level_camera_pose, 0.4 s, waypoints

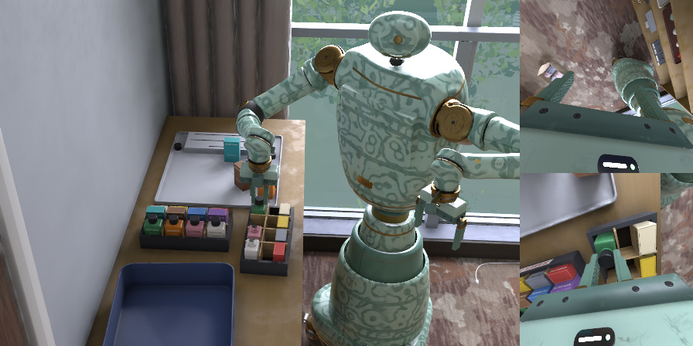R -2 1252 1662, 0 100 1, 99 0 -16, 26. L 457 1135 1360, 0 100 0, -65 0 76, 110. Base. Camera 1352, 0 57 82, 100 0 0
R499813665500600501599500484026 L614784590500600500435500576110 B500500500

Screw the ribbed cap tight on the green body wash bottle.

R499813665500600501590501457020
